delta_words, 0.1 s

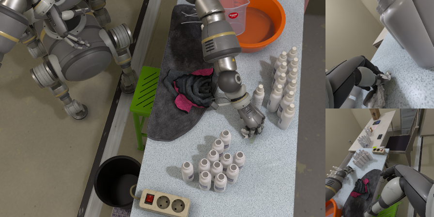R -295 886 687, 80 55 25, -4 46 -89, 81, tips 13 -10 103, 18 89 104, 3 90 105, -11 90 102, -24 88 86. L 180 1221 483, 14 98 -17, -59 22 78, 0, tips 11 -39 105, 20 -42 105, 1 -41 106, -11 -38 102, -23 -40 92. Camera 1234, -8 90 43, 100 9 0

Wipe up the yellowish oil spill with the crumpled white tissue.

R right 1 down 1 near 1 tipaway 0 L right 6 down 3 near 20 tipaway 0t504477489i496515493m502508496r500500500l500500500
